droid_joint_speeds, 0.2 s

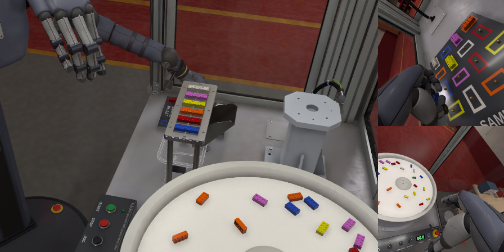R joints 118 10 -80 65 -102 94 -126, 610 -10 1382, 0 0 -100, 100 0 0, 96, tips 15 -12 123, 21 106 124, 4 106 125, -13 107 122, -28 104 102. L joints -37 32 38 78 29 -33 6, 182 702 742, -17 20 -97, -78 -63 1, 1, tips 18 -35 107, 18 -59 108, 7 -43 74, -10 -41 64, -21 -39 59. Torso joints 784. Base. Camera 1145 -299 1721, -55 56 -62, 68 73 6

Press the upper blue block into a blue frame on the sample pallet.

[0.01, 0.01, 0.00, 0.03, 0.00, 0.01, 0.02, 0.00, 0.000, 0.000, 0.000, 0.000, 0.000, 0.000, 0.000, 0.000, 0.000, 0.000, 0.000, 0.000, 0.000, 0.000, 0.000, 0.01, 0.01, -0.01, -0.01, 0.01, 0.01, 0.00, 0.99, 0.000, 0.000, 0.000, 0.000, 0.000, 0.000, 0.000, 0.000, 0.000, 0.000, 0.002, 0.006, 0.000, 0.000, 0.000, 0.000, 0.001, 0.000, 0.00]
